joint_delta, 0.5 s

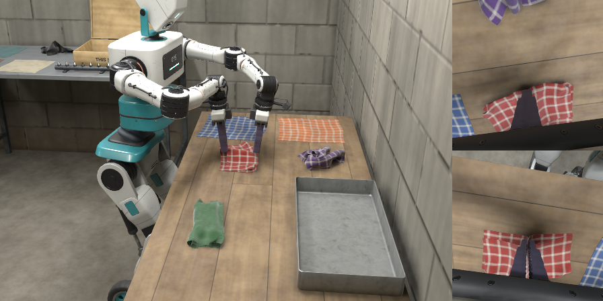R joints 86 36 -93 122 78 -85 76, 382 -105 42, 12 3 -99, -19 98 0, 6. L joints 88 -11 -95 45 98 -88 -113, 503 -81 42, -12 -3 -99, 19 -98 0, 0. Torso joints 328. Base. Camera 914 -1910 876, -25 88 -41, 96 28 0

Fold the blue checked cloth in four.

R514500515502523486499501 L513501511502503486505503 B500500500
